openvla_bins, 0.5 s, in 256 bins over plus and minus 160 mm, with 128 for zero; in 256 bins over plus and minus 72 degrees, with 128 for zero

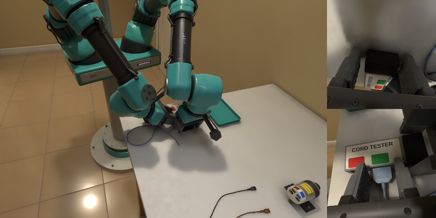R 26 24 714, 73 24 64, 41 60 -69, 38. L 83 54 689, -15 56 82, -91 24 -34, 60. Camera 503, 4 -76 -64

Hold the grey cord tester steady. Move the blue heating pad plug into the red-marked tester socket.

128 128 128 128 128 128 1 128 128 128 128 128 128 95
